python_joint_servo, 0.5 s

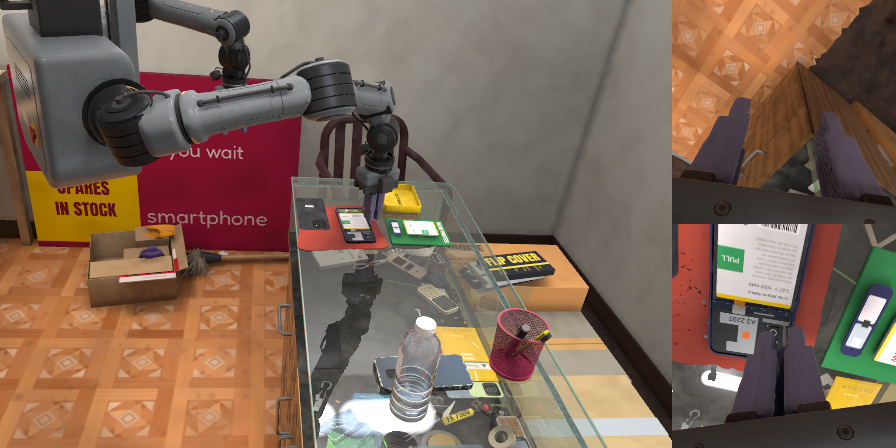R joints 110 30 -127 78 -67 22 -130, 587 -270 1020, 0 0 -100, 100 -6 0, 9. L joints 107 46 -106 107 -84 10 60, 472 250 1061, 0 0 -100, 100 0 0, 50. Torso joints 462. Base. Camera -260 -1246 1723, 52 69 -50, 82 -56 9
right.servo_j([1.915, 0.518, -2.216, 1.357, -1.170, 0.386, -2.261])
right.gripper.move(0.009)
left.servo_j([1.870, 0.802, -1.843, 1.870, -1.460, 0.181, 1.052])
left.gripper.move(0.050)
torso.move(0.462)
base.move(0.000, 0.000, 0.000)

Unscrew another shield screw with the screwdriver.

right.servo_j([1.911, 0.526, -2.190, 1.353, -1.198, 0.376, -2.148])
right.gripper.move(0.000)
left.servo_j([1.870, 0.801, -1.843, 1.869, -1.461, 0.181, 1.052])
